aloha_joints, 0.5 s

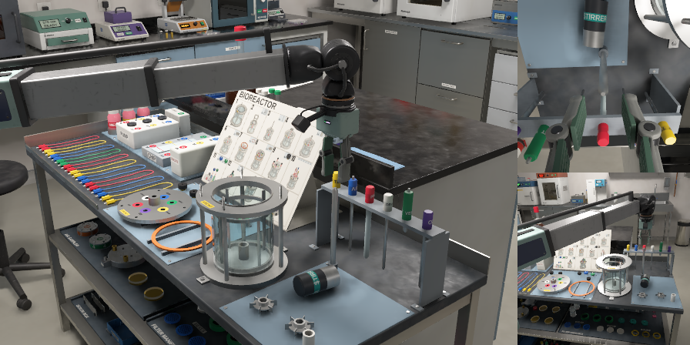R joints 36 96 226 226 0 -96 -36, 783 -535 1034, 0 0 -100, 0 100 0, 35. Torso joints 681. Base. Camera -18 -1361 1501, 55 75 -38, 80 -60 -2
[0.631, 1.671, 0.226, 0.226, 0.001, -1.670, -0.631, 0.36, 0.681, 0.000, 0.000, 0.000]

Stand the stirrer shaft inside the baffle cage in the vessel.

[0.631, 1.599, 0.224, 0.224, 0.001, -1.598, -0.631, 0.36, 0.681, 0.000, 0.000, 0.000]
